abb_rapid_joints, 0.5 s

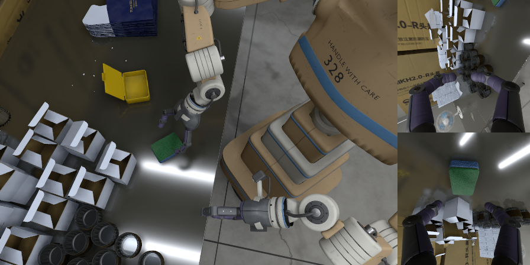R joints 80 32 -86 103 -76 -44 65, 509 -216 99, 58 -1 -82, 1 100 0, 84, tips 0 -51 146, 0 50 146. L joints 54 9 -24 100 -74 -54 83, 558 45 265, 70 -51 -50, -43 27 -86, 25, tips 0 21 130, 0 -21 131. Torso joints 454. Camera 622 86 932, -22 -30 -93, -83 55 2
T_ROB_R: MoveAbsJ [79.9,32.3,-85.6,103.4,-75.7,-43.6,64.5], vmax, fine, tool0;
T_ROB_R: g_MoveTo 83.7;
T_ROB_R: Set_thumb [0.0,-50.6,145.9];
T_ROB_R: Set_index [0.0,49.7,146.4];
T_ROB_L: MoveAbsJ [53.8,9.3,-24.2,100.1,-74.0,-53.9,83.0], vmax, fine, tool0;
T_ROB_L: g_MoveTo 25.2;
T_ROB_L: Set_thumb [0.0,21.2,130.0];
T_ROB_L: Set_index [0.0,-20.7,130.9];
Set_torso [453.8];

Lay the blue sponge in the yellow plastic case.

T_ROB_R: MoveAbsJ [74.3,32.1,-88.0,96.8,-64.0,-46.4,54.0], vmax, fine, tool0;
T_ROB_R: g_MoveTo 80.3;
T_ROB_R: Set_thumb [0.0,-47.3,145.9];
T_ROB_R: Set_index [0.0,46.5,146.4];
T_ROB_L: Set_thumb [0.0,21.7,130.2];
T_ROB_L: Set_index [0.0,-21.2,131.0];
